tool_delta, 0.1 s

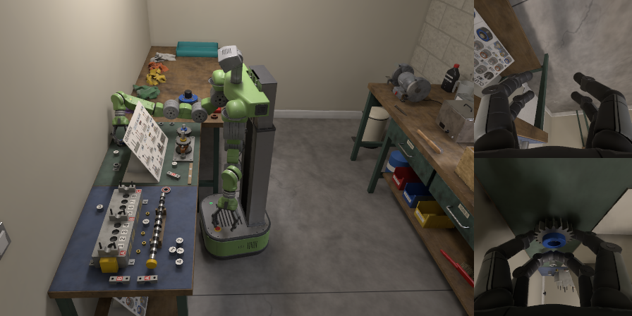R -631 1188 1777, 8 83 -55, 99 0 14, 53, tips 18 -33 146, 18 36 146, -18 5 141, -18 -5 141. L 0 1265 1203, -9 93 -36, 97 0 -25, 64, tips 18 40 146, 18 -40 147, -18 -40 146, -18 40 147. Base. Camera 2023, 3 58 81, 100 -5 0

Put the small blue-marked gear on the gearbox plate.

R497502490500500500485t500532489i500452481m500474484r500526484 L500501500500500500499t500500500i500500500m500500500r500500500 B500500500
